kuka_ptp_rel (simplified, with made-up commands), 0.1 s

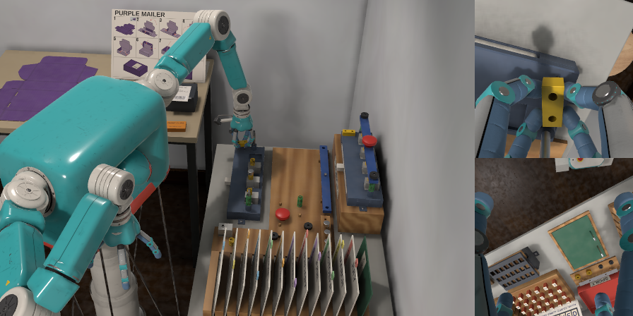R joints 68 64 -27 136 -65 115 -128, 282 -248 401, 0 0 -100, 79 62 0, 126, tips 0 -73 123, 72 0 123, 0 72 123, -72 0 123. L joints 57 108 -132 98 125 -17 -39, 118 660 54, 1 0 -100, -99 13 -1, 23, tips 0 17 123, 19 0 123, 0 -20 122, -16 0 122. Torso joints 554. Base. Camera 896 -935 1388, -35 70 -62, 89 45 1

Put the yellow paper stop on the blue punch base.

L: PTP_REL {A1 -0.24, A2 -0.11, A3 0.11, A4 -0.09, A5 0.32, A6 0.11, A7 -1.01}
L: GRIP(8.7)
